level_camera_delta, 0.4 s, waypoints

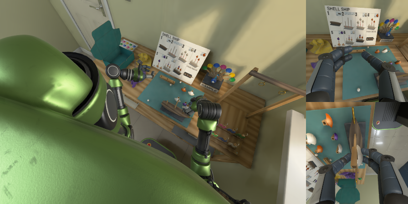R 218 648 275, -26 95 18, -52 2 -85, 18, tips 0 -19 145, 12 17 146, -12 16 147. L -17 541 486, 61 46 65, 73 0 -68, 21, tips 0 20 145, 12 -19 147, -12 -18 147. Base. Camera 1605, 0 90 44, 100 0 0

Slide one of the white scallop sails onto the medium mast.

R498559498501502500485t500511497i500490497m500489496 L500500500t500500500i500500500m500500500 B500500500
